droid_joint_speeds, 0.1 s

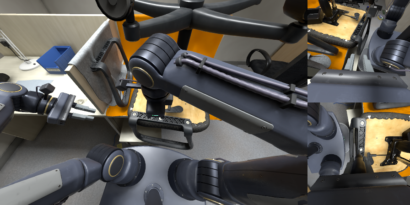R joints -80 11 -14 94 -16 89 -29, 240 30 248, 19 -2 -98, 98 9 19, 27. L joints -9 -29 -43 113 11 93 73, 213 308 184, 20 -74 -64, -97 -26 0, 26. Torso joints 318. Base. Head 9 54. Camera 42 12 571, 57 9 -81, 15 -99 0

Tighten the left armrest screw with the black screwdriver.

[-0.44, 0.32, 0.11, -0.17, -0.17, 0.17, -0.93, 1.00, 0.02, -0.03, -0.09, -0.04, -0.06, 0.09, -0.08, 0.76, 0.000, 0.000, 0.000, 0.00, 0.00, 0.00]
